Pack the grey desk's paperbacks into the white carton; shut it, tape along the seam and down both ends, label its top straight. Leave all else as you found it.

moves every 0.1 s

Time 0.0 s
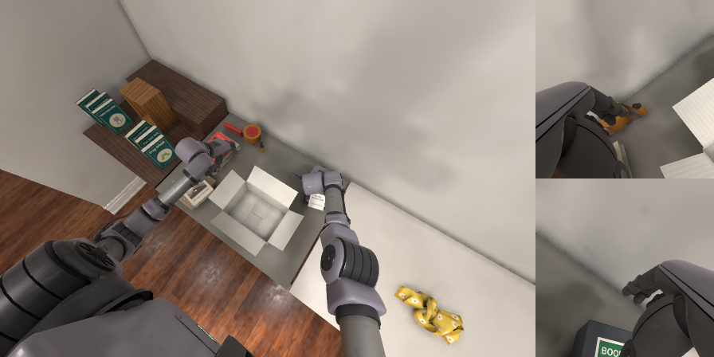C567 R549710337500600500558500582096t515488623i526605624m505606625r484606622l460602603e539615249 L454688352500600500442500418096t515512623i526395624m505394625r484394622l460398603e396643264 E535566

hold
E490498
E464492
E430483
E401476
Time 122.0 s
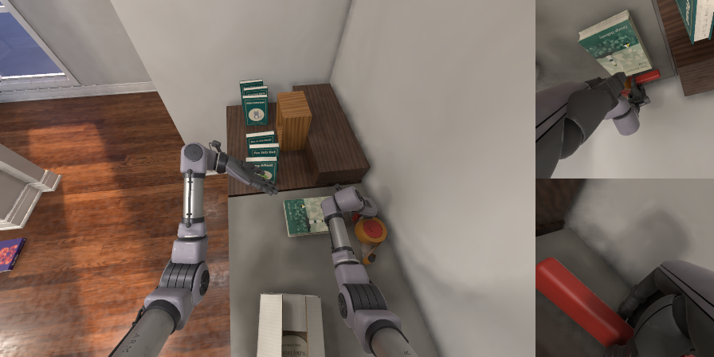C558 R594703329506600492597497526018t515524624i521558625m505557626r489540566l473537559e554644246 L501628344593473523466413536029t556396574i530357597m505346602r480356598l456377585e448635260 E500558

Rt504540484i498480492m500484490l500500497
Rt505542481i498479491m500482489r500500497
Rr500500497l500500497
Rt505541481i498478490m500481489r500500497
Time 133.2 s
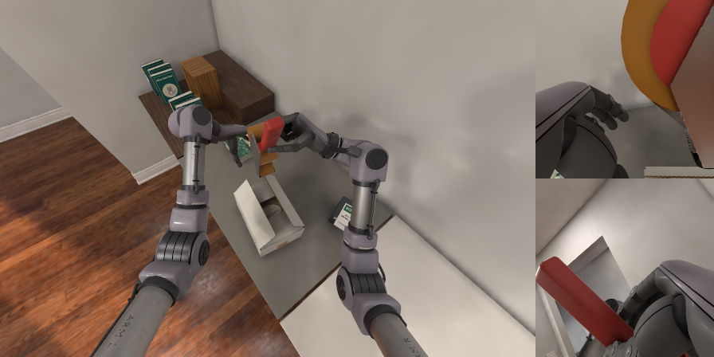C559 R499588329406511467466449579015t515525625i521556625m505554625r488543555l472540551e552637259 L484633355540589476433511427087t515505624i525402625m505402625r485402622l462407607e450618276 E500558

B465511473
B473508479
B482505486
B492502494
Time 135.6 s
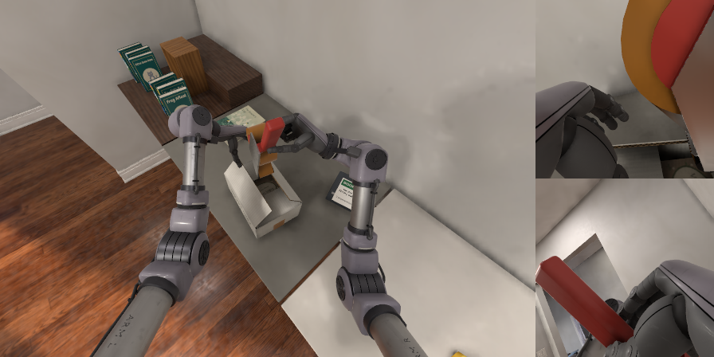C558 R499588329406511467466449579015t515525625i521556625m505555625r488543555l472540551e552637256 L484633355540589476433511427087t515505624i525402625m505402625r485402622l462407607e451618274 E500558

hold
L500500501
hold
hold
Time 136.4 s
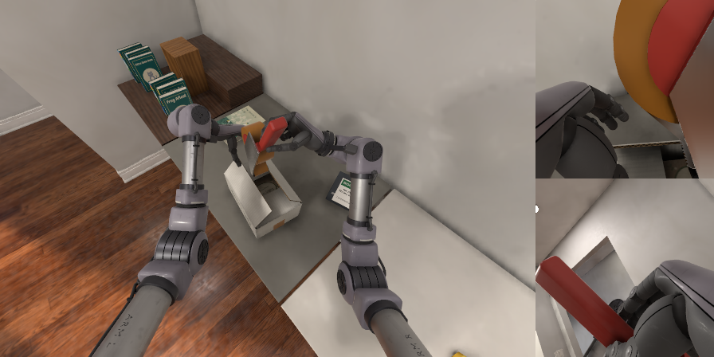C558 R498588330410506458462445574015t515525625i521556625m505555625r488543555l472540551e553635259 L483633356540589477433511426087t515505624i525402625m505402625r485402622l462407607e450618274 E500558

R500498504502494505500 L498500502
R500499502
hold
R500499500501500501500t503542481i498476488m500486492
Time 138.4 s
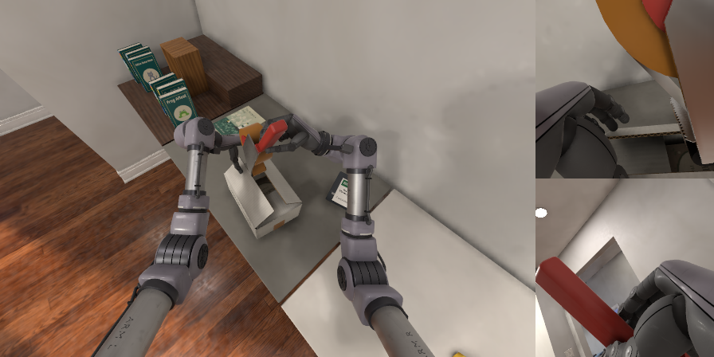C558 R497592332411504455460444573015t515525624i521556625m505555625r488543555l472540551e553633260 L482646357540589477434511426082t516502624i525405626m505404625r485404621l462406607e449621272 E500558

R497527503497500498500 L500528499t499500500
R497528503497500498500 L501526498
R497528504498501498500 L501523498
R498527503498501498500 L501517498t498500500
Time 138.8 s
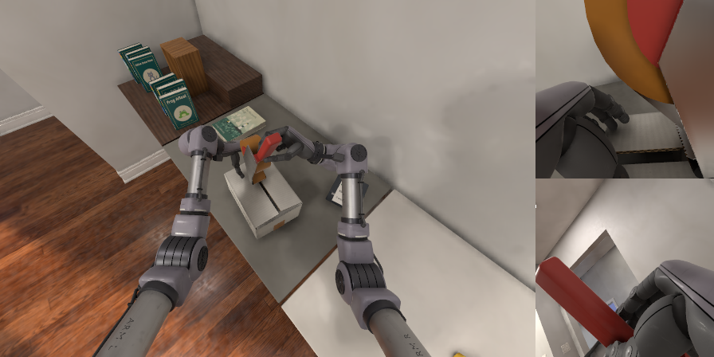C558 R496604333411505455459449575015t515525624i521556625m505555625r488543555l472540551e552635259 L482653357541589478434511426082t517501624i525405626m505404625r485406622l462406607e449622271 E500558

R500523500497500498500 L500512497t497500500m500502501
R504516494496500498500
R507510488495501498500 Lt496501500r500499500
R509507484495501498500 Lt495501500
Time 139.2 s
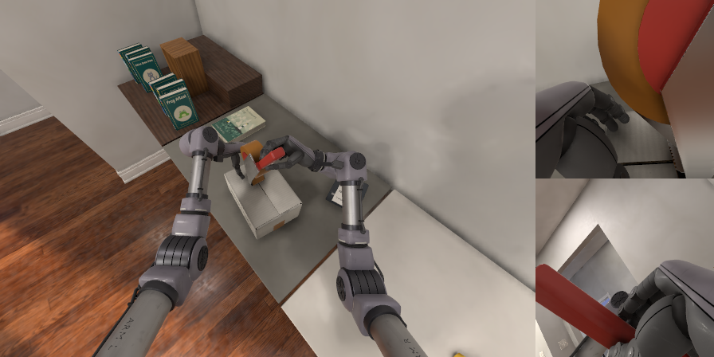C558 R498610331411504455458455579015t511526624i521556625m505557625r488543555l472540551e553638255 L482654357540589477434510426080t517501625i525405626m505405626r485405622l462406607e449622272 E500558

R509506484495501498500 Lt495502500m500499500
R508505486496500498500t509541482m500483491
R507505488496500498500 Lt494503499
R504503492t513541482m500481490
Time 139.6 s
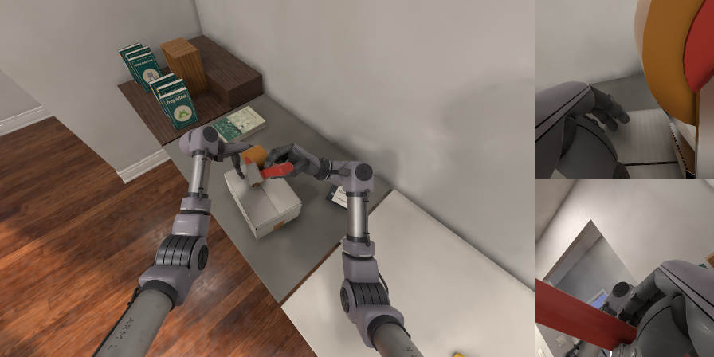C558 R501612325411505456458460581015t508526624i521554625m505558626r488543555l472540551e555642249 L482654357540589476434510426081t516501625i525405626m505404626r485405622l462406607e449621272 E500558

hold
Lt494503499
R500501499t514541482
R500501499499500499500
Lt494503499
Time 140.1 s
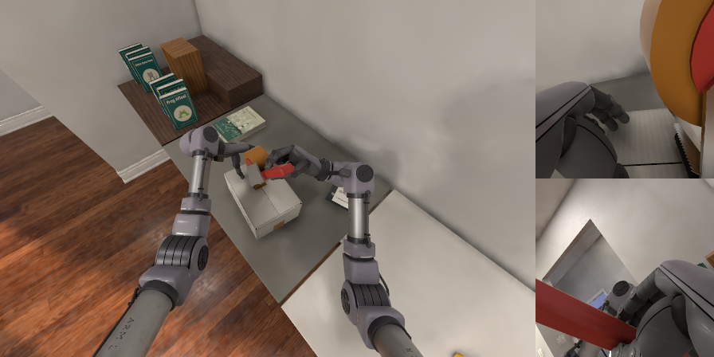C558 R501612325411505456457460581015t509526624i521554625m505558626r488543555l472540551e555643248 L483654357540589476434510426081t516501625i525405626m505404626r485405622l462406607e449622272 E500558

R501501496t515542481 Lt493503499
R505501489
R510501482498500500500
R513501478
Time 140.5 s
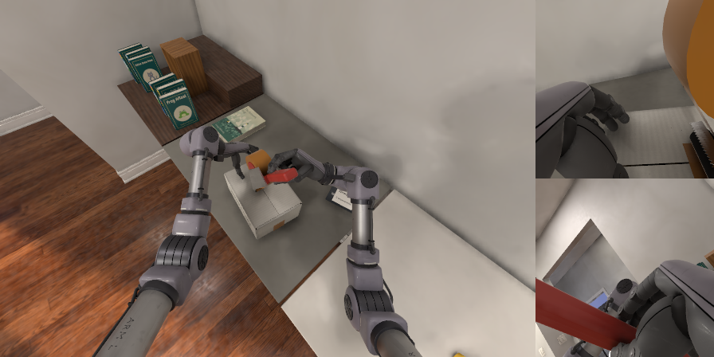C558 R503612322411505456457461581015t510526624i521555625m505558626r488543555l472540551e557645245 L483654357540589476434510426081t516501625i525405626m505404626r485405622l462406607e449622272 E500558

R515501475498500499500t516542481 Lt493504498
R515501473498500498500
R516501472 Lt493504498
R515502473497500499500
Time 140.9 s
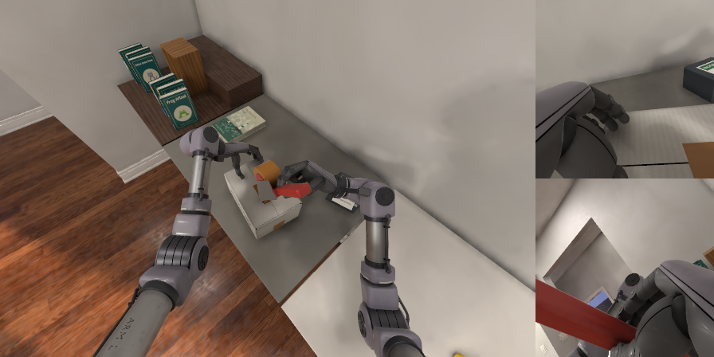C558 R510612310410505456457462582015t510526624i521555625m505558626r488543555l472540551e565649236 L483654357540589476434510426082t515502624i525405626m505404626r485405622l462406607e449622272 E500558

R515502473t517542480 Lt493503499
R515502473497500499500
R515501474498499499500
R514501476500499500500
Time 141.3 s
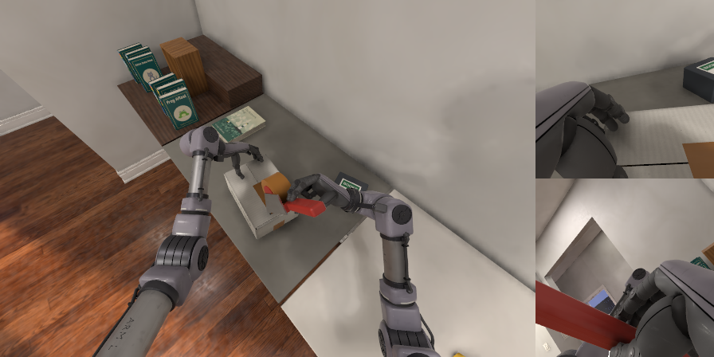C558 R515612300410505456457463582015t511526624i521555625m505558626r488543555l472540551e576650227 L483654357540589476434510426082t515502624i525405626m505404626r485405622l462406607e449622272 E500558

R511501480503499502500t518542480m500480489
R507502488508499505500 Lt492503500
R503502494513499508500
R501500497515499509500i498476487m500484491
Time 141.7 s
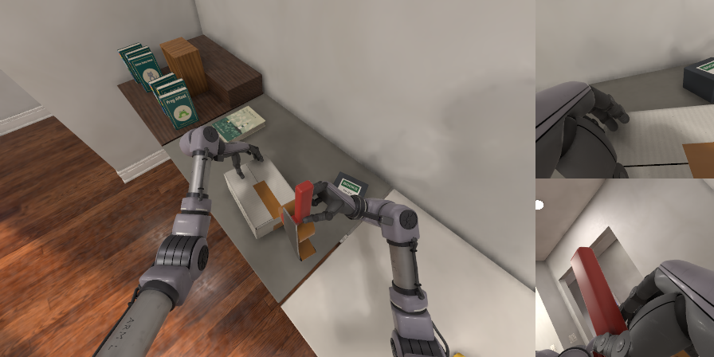C558 R518612295411504456460449576009t533527623i521557625m505544619r488543555l472540551e581649222 L483654357540589476434510426081t515501625i525405626m505404626r485405622l462406607e449621272 E500558

R502498495515499509500t494541482i498473485m500499500
R505500491514499508500t489540483i498472485m500503503 Lt493504498
R509503485512500508500t489540483
R511505481510500507500t490540482i498472485m500499499
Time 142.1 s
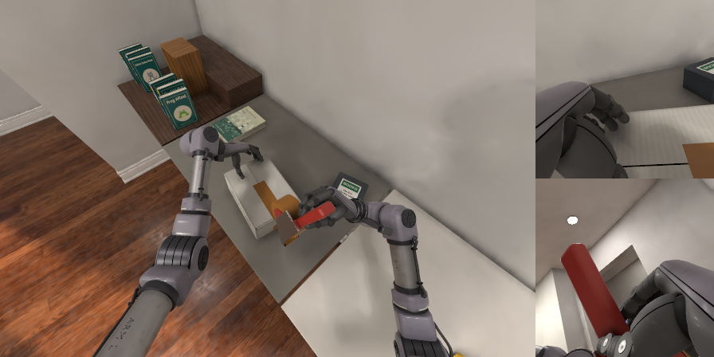C558 R520613291410503456466431564013t525526624i521558626m505551624r488543555l472540551e583649221 L483654357540589476434510426082t515502624i525405626m505404626r485405622l462406607e449622272 E500558

R511507479509500506500t494540482i498473485m500493496
R511510479509499505500
R510513481509499505500
R509515484508500505500t496540482
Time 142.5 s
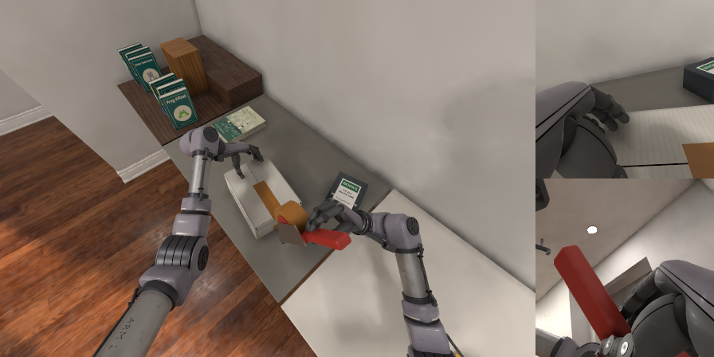C558 R525617283410503456471422555014t523526624i521558625m505553624r488543555l472540551e588648215 L483654357540589476434510426082t515502624i525405626m505404626r485405622l462406607e449622272 E500558

R507518487508500505500
R504519492507499504500
R500517496508499505500t495541482 Lt493504499
R499510499512499507500
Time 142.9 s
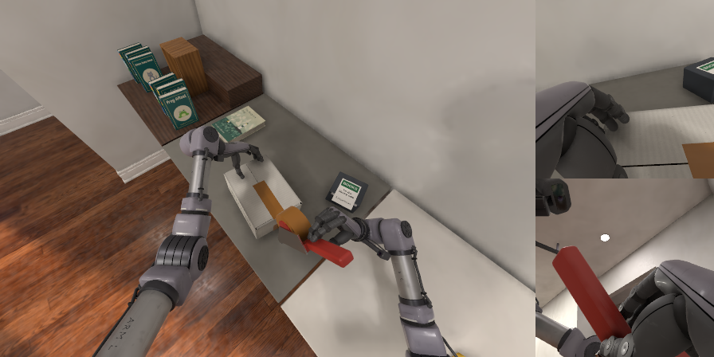C558 R526624281410502456476415546014t521526625i521558625m505553624r488543555l472540551e586649213 L483654357540589476434510426082t515501624i525405626m505404626r485405622l462406607e449622272 E500558

R499505500516500508500t494541482i498473486
R499503501517500509500
R499502500517499509500 Lt494505498
R499502499517499509500
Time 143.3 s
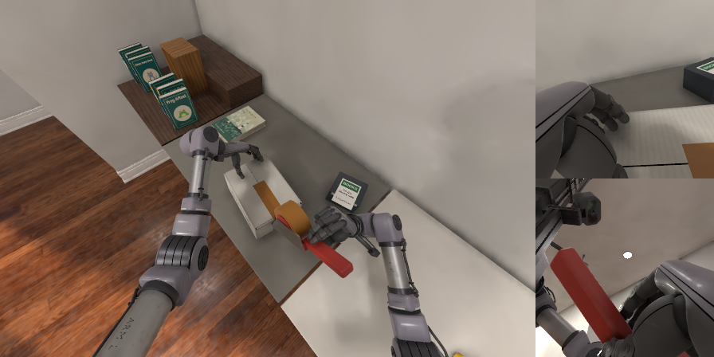C558 R526626281410501456486404525015t520525625i521558625m505553624r488543555l472540551e581650218 L483654357540589476434510426082t515501624i525405626m505404626r485405622l462406607e449622272 E500558

R499502500517499509500
R499502500516500508500t493542481m500493496
R499501500512500506500
R499500500507500504500t489542481m500496498
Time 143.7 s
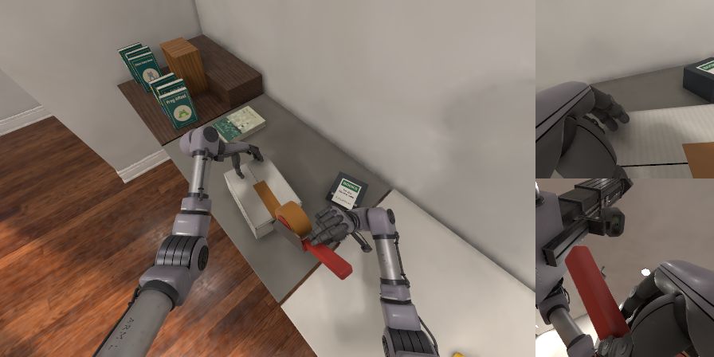C558 R526627281410501456495400508014t524525625i521558625m505550623r488543555l472540551e577650224 L483654357540589476434510426082t515502624i525405626m505404626r485405622l462406607e449621272 E500558

Lt494504499
Rt487542481
Lt494503499
R499501501
R499506500t486542480i498474487m500497499
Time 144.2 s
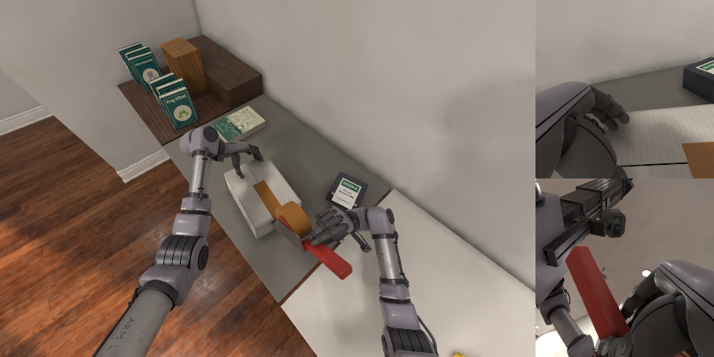C558 R526627281410501456495400508014t524525625i521558625m505551623r488543555l472540551e577650224 L483654357540589476434510426082t515501624i525405626m505404626r485405622l462406607e449621272 E500558

R499511500503500502500
R498516500504500502500 Lt495503499
R498518501
R498519501503500502500
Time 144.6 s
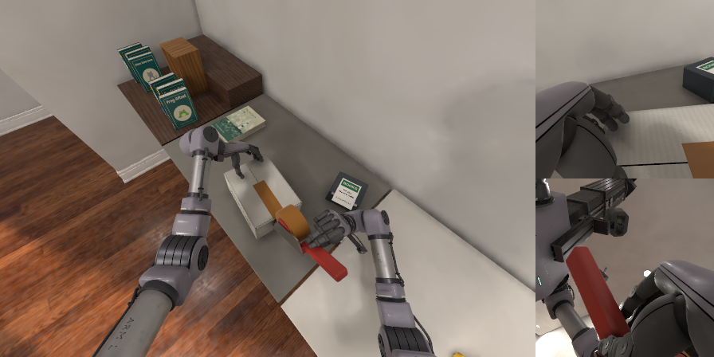C558 R526634281410501456496400507014t524526624i521559626m505551624r488543555l472540551e575651224 L483654357540589476434510426081t515501624i525405626m505404626r485405622l462406607e449621272 E500558

R499517500502500501500 Lt495502500
R500512499498500499500
R501506497494500496500
R502499495490500494500
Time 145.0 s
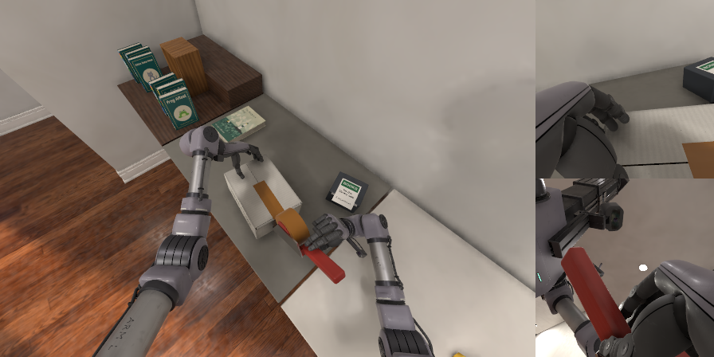C558 R527639280410501456491401514014t522526625i521559626m505552624r488543555l472540551e575651223 L483654357540589476434510426081t515501625i525405626m505404626r485405622l462406607e449621272 E500558

R503496494487500493500
R503494493485500493500
R504492493486501493500t491541481m500491496
R505486491488501494500 Lt494503499
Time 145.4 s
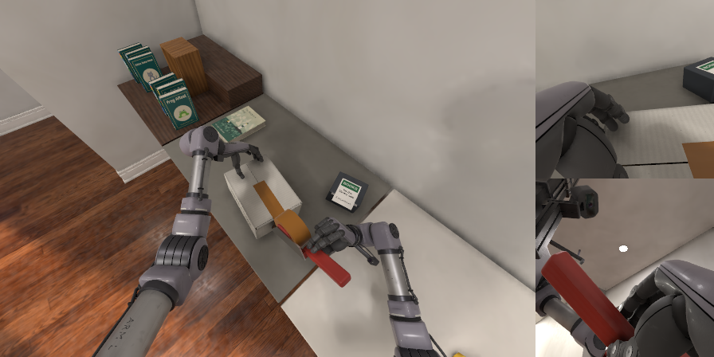C558 R528637278410502456482407533016t514527624i521559626m505556626r488543555l472540551e581651214 L483654357540589476434510426081t515501625i525405626m505404626r485405622l462406607e449621272 E500558

R505476491489500494500t495539482m500487494 L499503498
R504465493492500496500m500485492 L499496498
R502457496494500497500 L499488498t495504499
R500453500496500498500t504538484m500483491 L499478500t499502500
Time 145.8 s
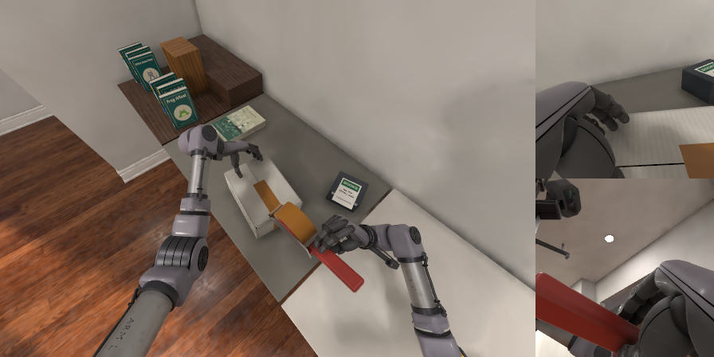C558 R530621275410503456474415546013t501529622i521554624m505559627r488543555l472540551e592647209 L482651356540589476434510426084t510504624i525405626m505404626r485405622l462406607e449622272 E500558

R499453502497500499500t509537485m500481490 L500474501t504499501
R498457503497500499500t514536486i498479489m500480489 L500475501t505498501
R498469502497500500500t515537485 L501483500
R499484501 L500491500
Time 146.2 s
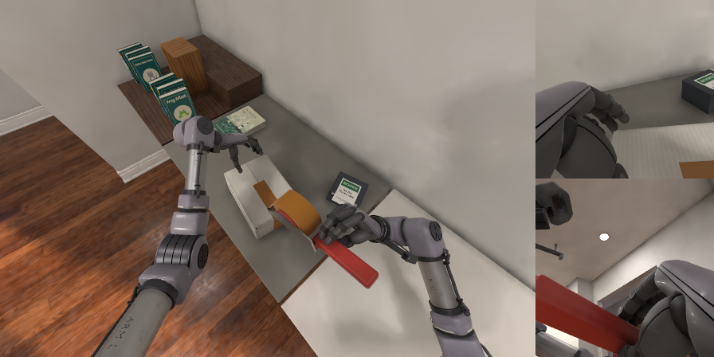C558 R529607276411503455472418550014t503527623i521554624m505558627r488543555l472540551e600642211 L482643356540589477434511426083t514503625i525405626m505404626r485405622l462406607e450620273 E500558

Rt514539484m500482490
hold
R500500500t512541483m500484492
Lt502498500i500498500
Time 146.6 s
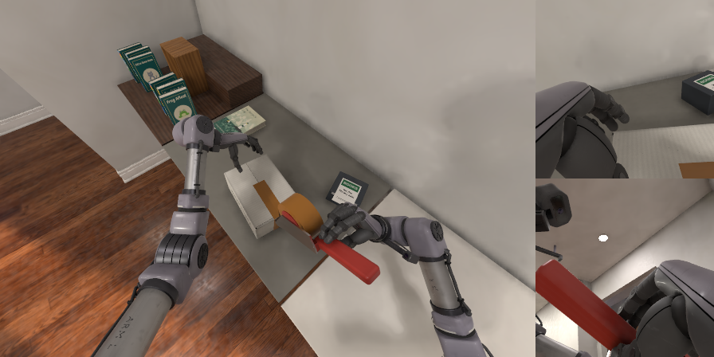C558 R529606276411502455473418551016t510525624i521556625m505556626r488543555l472540551e601642211 L482642356540589477434511426083t515502625i525405626m505404626r485405622l462406607e450620273 E500558

Lt525487501i501487496m500493500r500498500
Rt509542482m500487493 Lt551458491i503472489m500475497r499488498l499495498
Lt555433473i504463480m500461491r498475493l498490494
Lt527419456i504468477m500459483r496458480l495478484
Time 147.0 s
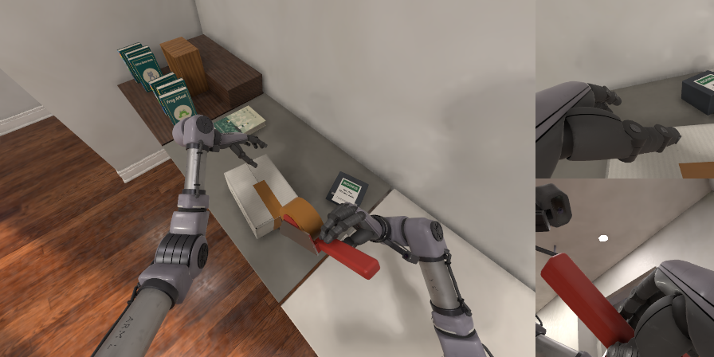C558 R529606276411502455473418551016t514525624i521557625m505555626r488543555l472540551e601642211 L482642356540589477434511426065t574452609i529371611m505372621r483386618l461400604e450620273 E500558

R500499500501500500500 Lt491432458i502480483m500471483r496465480l495479483
Lt480460475i501491491m500486489r498479485l496482484
Li500496496m500492492r499492492
Lt492495498m500494494
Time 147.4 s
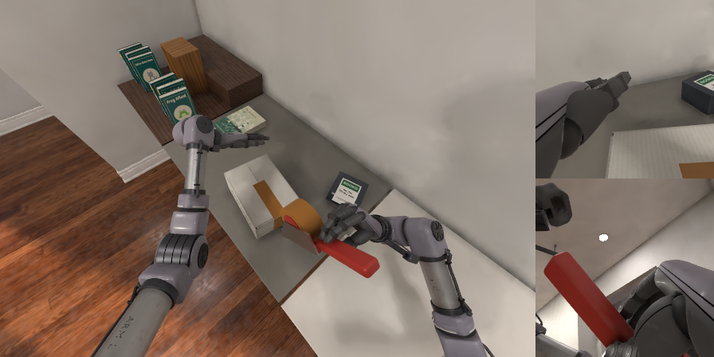C558 R529606275411503455472418550016t515525624i521557625m505554625r488543555l472540551e601642211 L482642356540589477434511426030t559398576i530357598m505350605r480356598l457382590e450620273 E500558

Lt496497499m500496496 B503500503
Ri498475487m500489494 B514498513
L500499501 B530496528
B544495542
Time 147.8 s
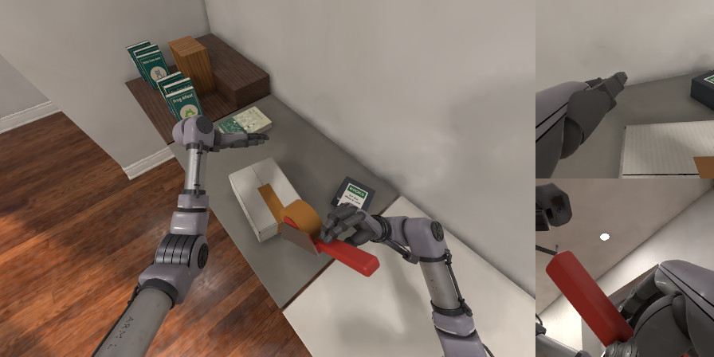C559 R529606275411503455472418551016t515525625i521557625m505554625r488543555l472540551e601641208 L482643356540589477434511426029t556396575i530357597m505347602r480355597l456381589e450620272 E500558

R500498505 B552495550
B551496548
B542496540
B526497525
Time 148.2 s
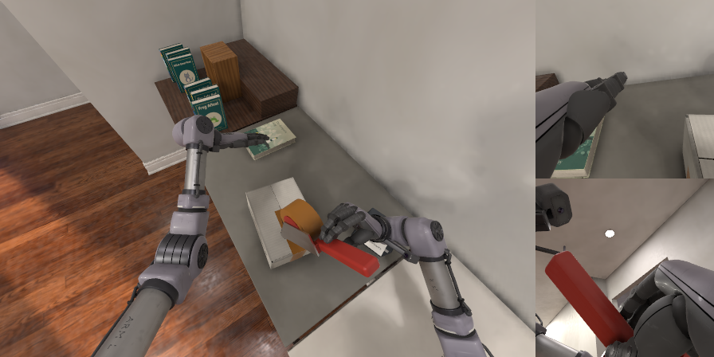C558 R529606276411503455472418550016t515525624i521557625m505554625r488543555l472540551e601642208 L482642357540589477434511426029t556396575i530357597m505347602r480355597l456381589e450620271 E500558

hold
hold
hold
R500500500
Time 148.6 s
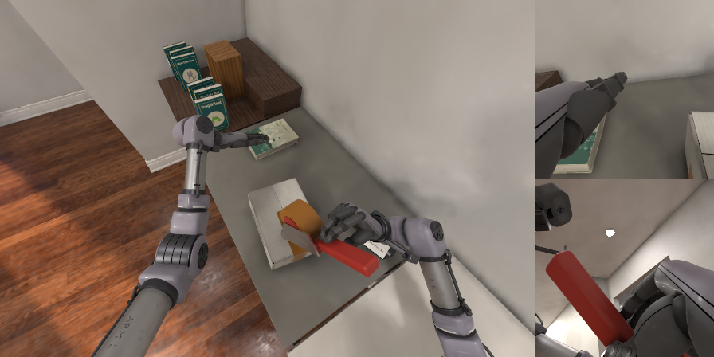C559 R529606275411503455472418551016t515525624i521557625m505554625r488543555l472540551e601642212 L482643356540588477434511426029t556396575i530357597m505347602r480355597l456381589e450620273 E500558

hold
hold
hold
R496493512501501499500 L495507491504503501500
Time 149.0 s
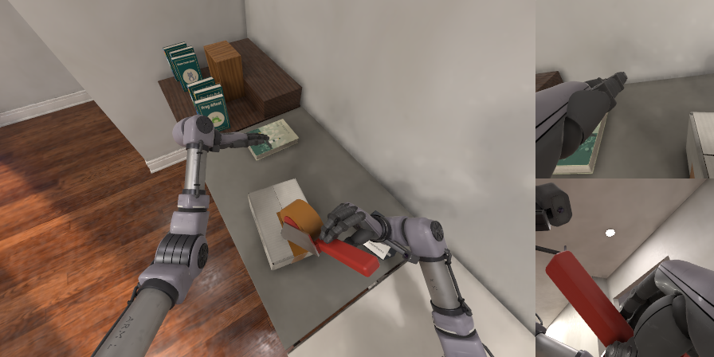C558 R529606276411503455472418551016t515525625i521557625m505554625r488543555l472540551e601642211 L482642356540589477433511426029t556396575i530357597m505347602r480355597l456381589e449620273 E500558

R492486526501503497500 L489514482508506502500
R488478537502504497500 L484521472511509503500
R487475540501505497500 L483520467511510503500
R489477543499506497500 L485519467510510503500
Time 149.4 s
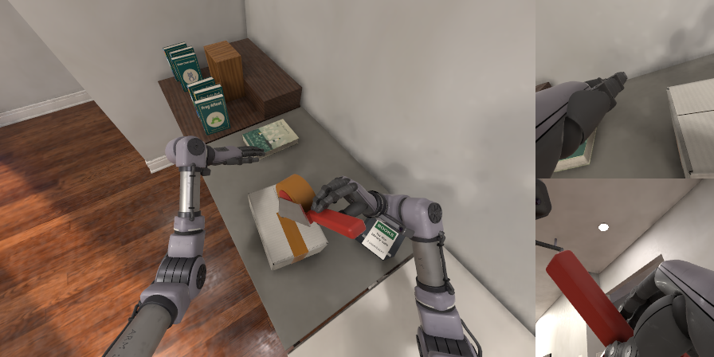C558 R525598291409508460471419551016t516525625i521557625m505554625r488543555l472540551e593643224 L476650345534593487424519437029t556396575i530357597m505347602r480355597l456381589e447632263 E500558

R491483545497507498500 L488515471509508503500
R494489548496507498500 L491512475508507502500
R495495549494507498500 L492509479506506502500
R495502550492507498500 L493507483505505502500
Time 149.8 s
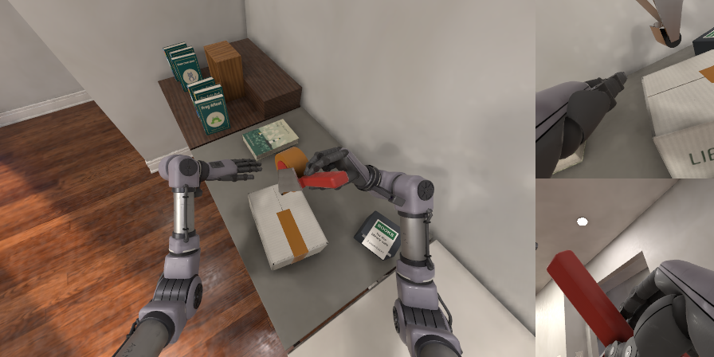C558 R522594310406509468473425560016t516525625i521557625m505554625r488543555l472540551e584642238 L472655335530595494418523447029t556396575i530357597m505347602r480355597l456381589e444641253 E500558

R494507552489507498500 L495506485504505502500
R492510552488507498500 L495505485504505502500
R489510551487506497500 L495505484504504502500
R484511550486505497500t504543481i498474487m500490495 L495504483504504502500
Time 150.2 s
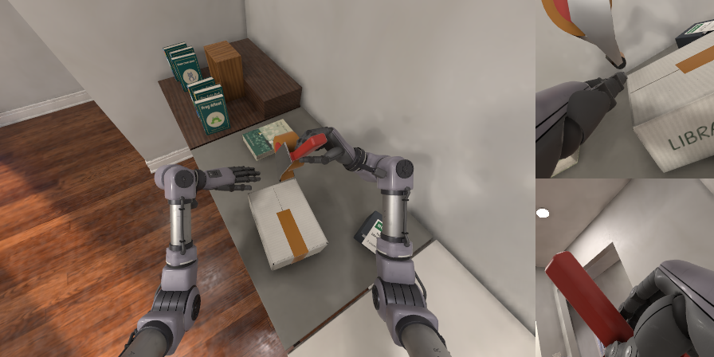C558 R520598329404507474476436573016t515525625i521557625m505554625r488543555l472540551e574639249 L470657330527596498415523453029t556396575i530357597m505347602r480355597l456381589e442645247 E500558

R481512548485504496500 L495504482504505502500
R476513547484503496500 L495504482505506502500
R472512543484502495500 L496504482505505502500
R467512539483502494500 L496504480505505502500
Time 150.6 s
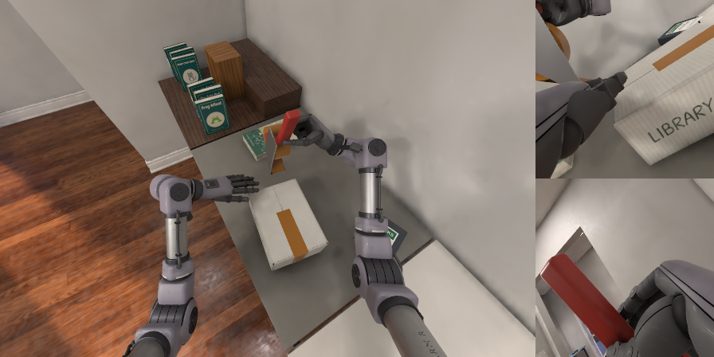C558 R509603350403507476475458587016t513525624i521557625m505555626r488543555l472540551e561632261 L467659321524597504411524462029t556396575i530357597m505347602r480355597l456381589e441648241 E500558

R464511534483501493500 L496504480505505502500
R465510526485500494500 L496503482504505502500
R470508519489499494500m500487493 L497502486503504501500
R482505510493500496500 L499501492
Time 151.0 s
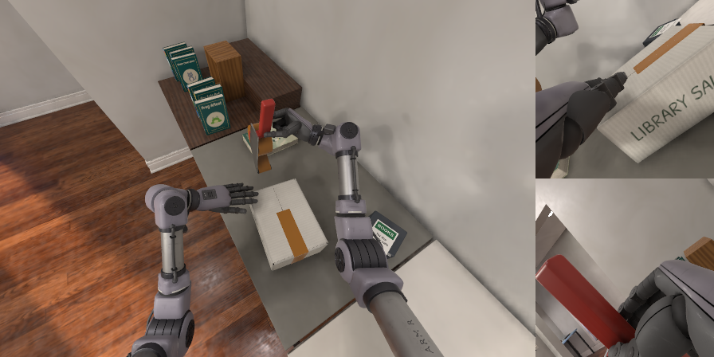C558 R497607360404509473472476593016t512526624i521557625m505556626r488543555l472540551e550623269 L466660315522597508408524468029t556396575i530357597m505347602r480355597l456381589e439651234 E500558

R494501504t509541482 L500500497500501500500
hold
hold
hold
